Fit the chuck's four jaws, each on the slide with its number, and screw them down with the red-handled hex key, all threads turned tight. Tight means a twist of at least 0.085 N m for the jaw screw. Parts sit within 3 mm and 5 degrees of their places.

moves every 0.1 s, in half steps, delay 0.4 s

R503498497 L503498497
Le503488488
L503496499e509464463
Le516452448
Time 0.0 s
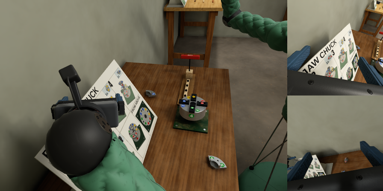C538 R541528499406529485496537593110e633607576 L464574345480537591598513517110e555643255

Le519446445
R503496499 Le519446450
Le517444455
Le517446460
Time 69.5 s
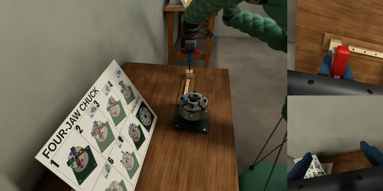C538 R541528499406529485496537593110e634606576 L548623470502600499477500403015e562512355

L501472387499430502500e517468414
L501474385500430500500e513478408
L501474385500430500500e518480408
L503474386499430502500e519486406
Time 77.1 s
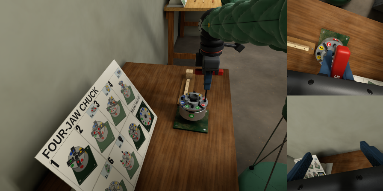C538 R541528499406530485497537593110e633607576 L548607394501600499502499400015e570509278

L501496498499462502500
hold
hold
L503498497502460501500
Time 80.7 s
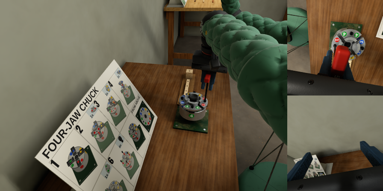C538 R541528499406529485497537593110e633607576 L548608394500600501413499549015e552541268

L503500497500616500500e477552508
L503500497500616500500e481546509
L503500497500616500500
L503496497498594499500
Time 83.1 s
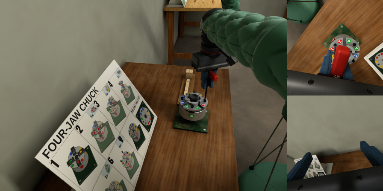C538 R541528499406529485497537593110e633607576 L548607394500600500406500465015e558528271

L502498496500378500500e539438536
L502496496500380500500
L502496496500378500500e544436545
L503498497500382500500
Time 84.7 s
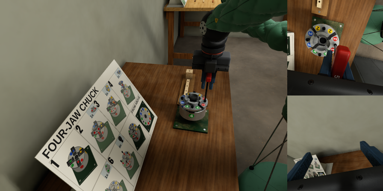C538 R542528499406529485496537593110e633607576 L549607394500600500597501476015e589488292

L503504499
L503500499500498500500
hold
hold
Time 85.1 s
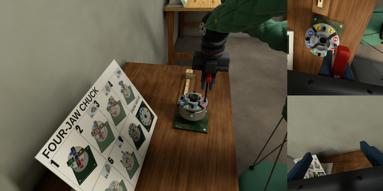C538 R541528499406530485497537593110e633607576 L548608394500600501597500476015e588488292

L502500496500552500500
L501498498500602500500e435564455
L501498498500618500500
L501498498502622501500e429576457
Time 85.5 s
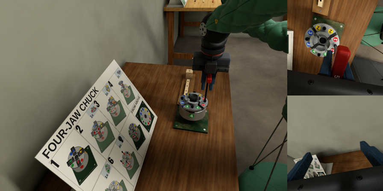C538 R541528499406529485497537593110e633607576 L548609394500600500597500477015e588488293

L503498499502624501500
L503498499500622500500e437576469
L503498499500622500500e445574476
L504498500500620500500
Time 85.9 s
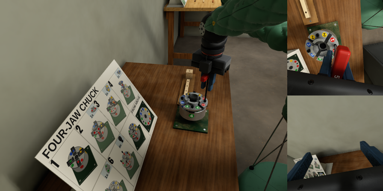C538 R541528499406530485497537593110e633607576 L548609394500600500569500428015e579498284

L504500500500622500500e451574481
L504500500500622500500e455570487
L503500499501620498500e456568490
L503498499501618498500
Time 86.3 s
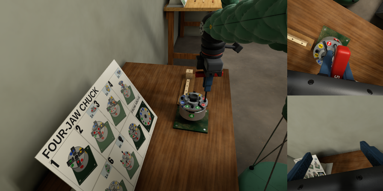C538 R541528499406529485496537593110e633607576 L548609394499600500486500401015e568512276

L503498497500616500500e463562495
L505500498500618500500
L505500498500618500500e468558499
L503500497500614500500
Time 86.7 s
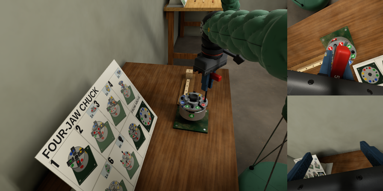C538 R541528499406529485497537593110e633607576 L548609394500600501414500449015e560526271

L503498497500614500500e471556501
L503498497500618500500e473556502
L503500497500618500500
L502500496500616500500e477552503
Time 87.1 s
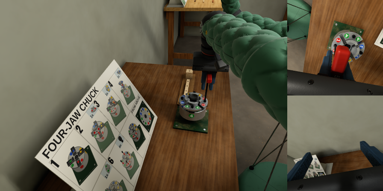C538 R541528499406530485497537593110e633607576 L549609394500600501409500541015e552540269

L502500496500616500500
L502500496500616500500e480548507
L502500496500614500500
L502500496500616500500e482546507
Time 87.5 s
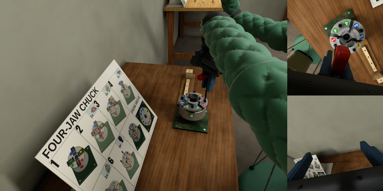C538 R541528499406529485497537593110e633607576 L549609394500600500471500596015e548551268

L503496497499594502500
L503488497499544502500
L503484499500486500500
L503486499500432500500e507472505
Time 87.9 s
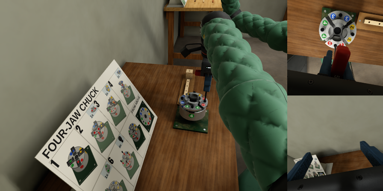C538 R541528499406530485497537593110e633607576 L548609394500600500553500585015e545560268

L503494499500398500500e510464502
L503496499500384500500e513460501
L503498499500386500500
L503496499500382500500e514458504
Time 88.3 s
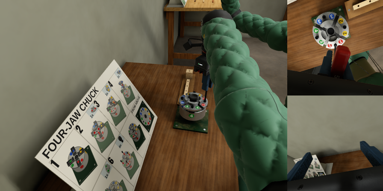C538 R541528499406529485496537593110e633607576 L549607394500600500568500574015e545559268

L501498498500384500500e515454504
L501496498502384501500
L503498499502386501500e517458507
L503496499500384500500
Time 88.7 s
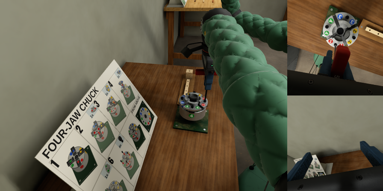C538 R541528499406530485497537593110e633607576 L549607394500600500502500600015e547552268

L503496499501386498500e519454512
L501498498501384498500
L501498498500386500500e520452513
L501498498500382500500e525446517
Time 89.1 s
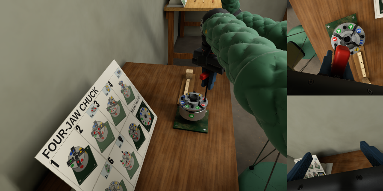C538 R541528499406529485497537593110e633607576 L549607394500600500425500566015e552542268

L501496498500380500500
L501496498500378500500e528446521
L501496498500380500500e530440526
L502496496502380501500
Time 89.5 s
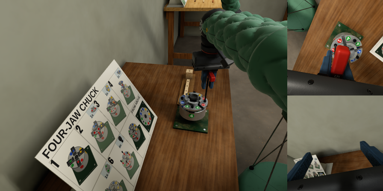C538 R541528499406530485497537593110e633607576 L548607394500600500403500477015e559527271

L503498497502378501500e537440531
L502498496500380500500e540436539
L501496498500378500500e544434545
L503498499500380500500e545436548
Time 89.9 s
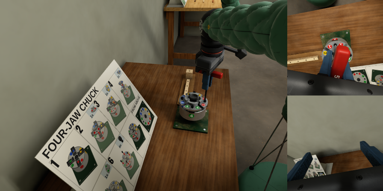C538 R541528499406529485497537593110e633607576 L548607394500600500457500410015e566515274

L503498497500380500500e549436554
L502496496500412500500
L502496496502464501500
hold
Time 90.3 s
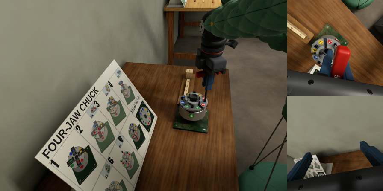C538 R541528499406529485497537593110e633607576 L548607394500600500543501410015e577500282

hold
L503498499500460500500e512478533
L503496499498426499500
L504496500497444501500
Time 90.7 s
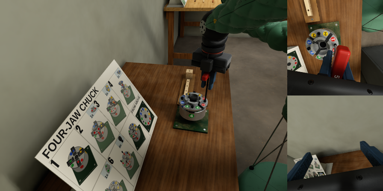C538 R541528499406530485497537593110e633607576 L548607394499600501582501442015e583494286

L503500499499478502500
L500502496
L500504496
L502504496
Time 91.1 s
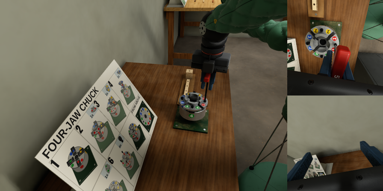C538 R541528499406529485496537593110e633607576 L548607394500600500594500465015e587489291

L503504499500500500500
hold
hold
hold
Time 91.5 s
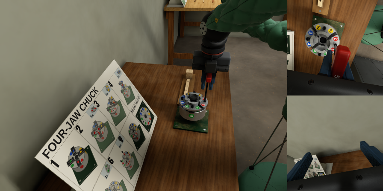C538 R541528499406530485497537593110e633607576 L548608394499600500597501475015e588488292

hold
L501498498500550500500e464532482
L501498498500600500500e437560458
L501498498501618498500
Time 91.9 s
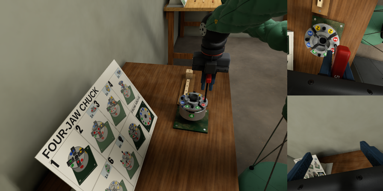C538 R541528499406529485497537593110e633607576 L548609394499600500597500475015e588488293

L501498498503620499500e429578452
L503498499502624501500
L502498501502624501500e440576468
L502498501500624500500
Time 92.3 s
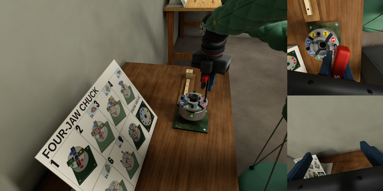C538 R541528499406530485497537593110e633607576 L548609394500600500568500427015e579497285

L504498502500622500500e446576479
L504498500500620500500e453570482
L504498500501622498500e454570485
L505498498501618498500
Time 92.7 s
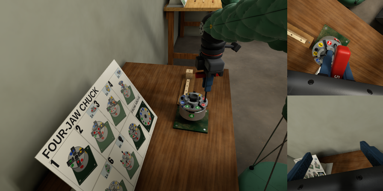C538 R541528499406529485496537593110e633607576 L548609394499600500483500401015e568513276

L505500498501614498500e461564490
L503500497500616500500
L503500497500616500500e466560498
L503500497500618500500
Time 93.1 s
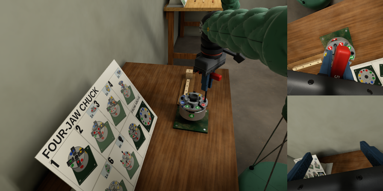C538 R541528499406530485497537593110e633607576 L548609395500600500414500450015e559526271

L503500497500614500500e470556500
L503500497500616500500
L503498497498614499500e473550506
L503498497498616499500
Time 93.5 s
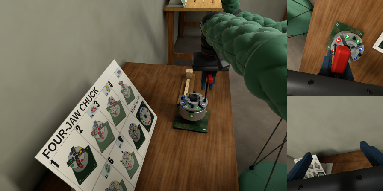C538 R541528499406529485497537593110e633607576 L548609395500600501405500533015e553538269

L503498497500616500500e478548506
L502498496500616500500
L502498496500616500500e479550504
L502498496500616500500
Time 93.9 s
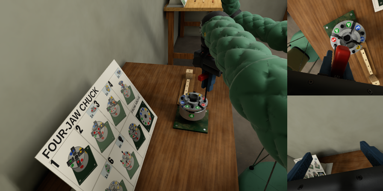C538 R541528499406529485497537593110e633607576 L549609394500600499462501593015e549548269

L502500496500616500500e482546506
L502496496500596500500
L502488496500542500500
L503484497500486500500
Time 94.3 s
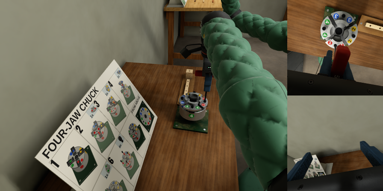C538 R541528499406529485497537593110e633607576 L549609394500600499545501589015e545558269

L503486499500432500500e508466506
L503492499500398500500e511460505
L503496499500386500500e511462505
L503498499500382500500
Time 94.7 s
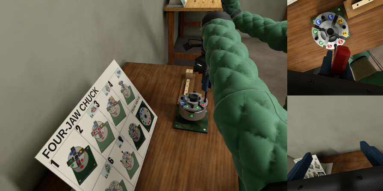C538 R541528499406530485497537593110e633607576 L548608394500600500576500565015e544562269

L503498499500384500500e515458506
L503498499500386500500
L503496499500386500500e517454507
L501496498500384500500
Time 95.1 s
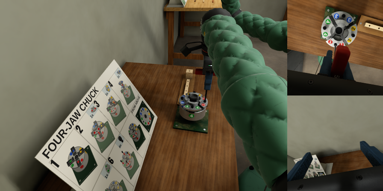C538 R541528499406529485497537593110e634607576 L549607394500600500502500600015e547552268

L501496498500382500500e518454510
L503498499500384500500e519454512
L503498499500386500500e520452513
L501498498500386500500
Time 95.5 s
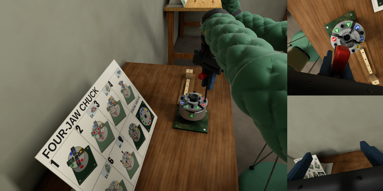C538 R541528499406529485496537593110e633607576 L549607394501600500426501568015e552542269

L501496498500384500500e523450517
L501498498500386500500
L501496498499382502500e529442523
L501498498500380500500e533440525
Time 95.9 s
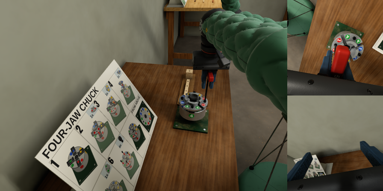C538 R541528499406529485497537593110e633607576 L548607394501600500401501489015e557531270

L501496498502378501500
L502498496502380501500e535442530
L502498496500378500500
L503496497500380500500e542434544
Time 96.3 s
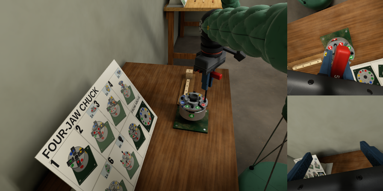C538 R541528499406530485497537593110e633607576 L548607394500600500445500417015e565518274

L503496499500378500500
L502496496499380502500e550434556
L502498496499410502500
L502496496502460501500
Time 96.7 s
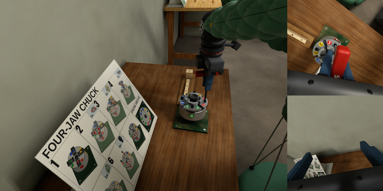C538 R541528499406529485497537593110e633607576 L548608394500600501519501402015e571508278

hold
L500498496500500500500
hold
L504498502500474500500e506486527
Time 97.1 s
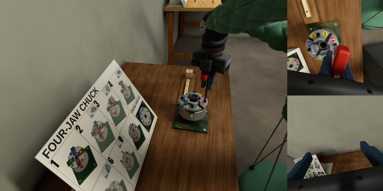C538 R541528499406529485497537593110e633607576 L548607394499600500580500440015e582494287

L504498500500436500500
L504498500500434500500
L503498497500468500500
L500500496
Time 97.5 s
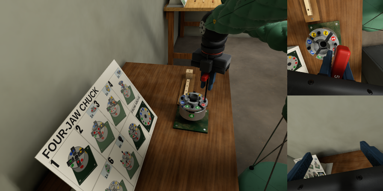C538 R541528499406530485497537593110e633607576 L548608394500600500584500446015e584492288

L500504496
L501504498
L503504499
L503504499
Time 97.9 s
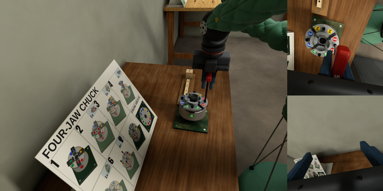C538 R541528499406529485497537593110e633607576 L548608394500600500596500474015e588488292

hold
hold
L502500496502508501500e489506506
L501498498500548500500e466530483
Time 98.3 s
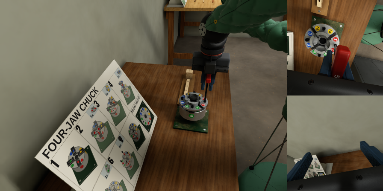C538 R541528499406529485496537593110e633607576 L548609394500600500596500474015e588488293

L501498498500592500500e439558461
L501498498501614498500
L501498498503620499500e431576453
L503498499502622501500
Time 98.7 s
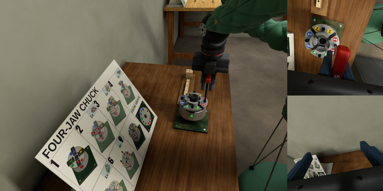C538 R541528499406529485496537593110e633607576 L548609394499600500592500460015e586490291

L503498499502622501500e442574468
L502498501500620500500
L504498502500618500500e446574479
L504498500501616498500e451570481
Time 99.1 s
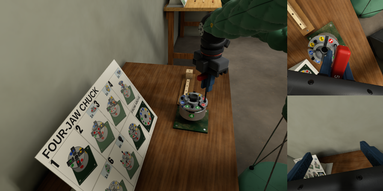C538 R541528499406530485496537593110e633607576 L548609394500600500540500408015e576501282

L504498500501618498500
L505498498501620498500e455570487
L505500498501618498500
L505500498501620498500e462564492
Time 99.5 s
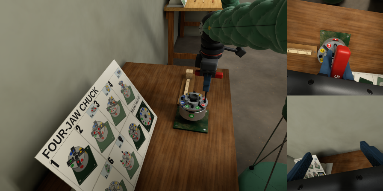C538 R541528499406530485496537593110e633607576 L548609394500600500445500416015e564518274

L505500498501618498500
L505500498500620500500e466560498
L503500497500618500500e470558500
L503498497501616498500e473556502
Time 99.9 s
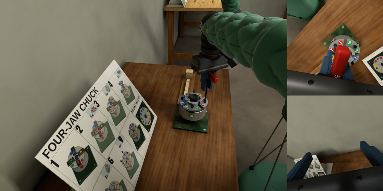C538 R541528499406529485497537593110e634607576 L548609395500600500401500488015e556532270

L503498497501616498500
L503498497500616500500e474552504
L503500497500614500500
L503500497500602500500e481542505
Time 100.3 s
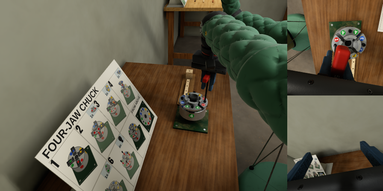C538 R541528499406529485496537593110e634607576 L549609394500600500420500561015e552540269

L502500496501586498500
L502500496501574498500
L503500497500564500500e486530507
L503500497500544500500
